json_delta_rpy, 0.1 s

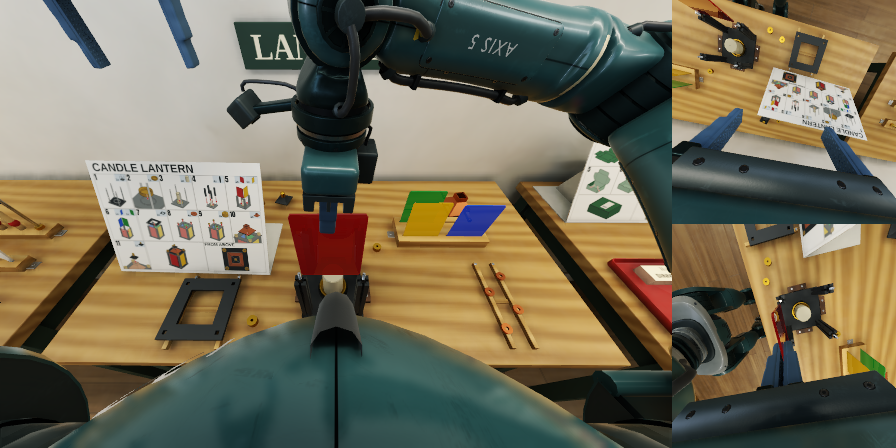R 309 11 342, -1 6 -100, 100 0 -1, 2. L 462 250 492, 0 0 -100, 0 100 0, 110. Base. Head 0 49. Camera 108 0 566, 66 0 -75, 0 -100 0

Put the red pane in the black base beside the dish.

{"right": {"position": {"x": 0.3, "y": 0.0, "z": -2.1}, "rotation": {"roll": 0.5, "pitch": 0.0, "yaw": 0.0}, "grip": 0.00}}
